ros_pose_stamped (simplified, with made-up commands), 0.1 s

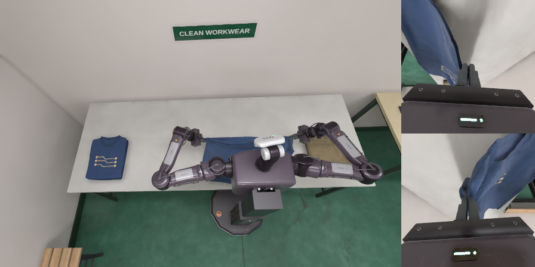R 337 -300 229, 14 57 -81, -99 8 -11, 3. L 338 295 229, 14 -57 -81, 99 8 12, 3. Base. Camera -255 270 1554, 44 3 -90, -2 -100 -4
right_pose: {position: {x: 0.3367, y: -0.2997, z: 0.2288}, orientation: {x: -0.658, y: 0.688, z: 0.165, w: 0.260}}
right_gripper: {position: 0.0033}
left_pose: {position: {x: 0.3378, y: 0.2949, z: 0.2294}, orientation: {x: 0.657, y: 0.688, z: -0.164, w: 0.260}}
left_gripper: {position: 0.0033}
base: {forward: 0.0000, left: 0.0000, turn_left: 0.000}

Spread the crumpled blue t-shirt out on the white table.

right_pose: {position: {x: 0.3404, y: -0.2999, z: 0.2274}, orientation: {x: -0.658, y: 0.687, z: 0.166, w: 0.260}}
right_gripper: {position: 0.0000}
left_pose: {position: {x: 0.3415, y: 0.2947, z: 0.2279}, orientation: {x: 0.658, y: 0.688, z: -0.164, w: 0.260}}
left_gripper: {position: 0.0007}
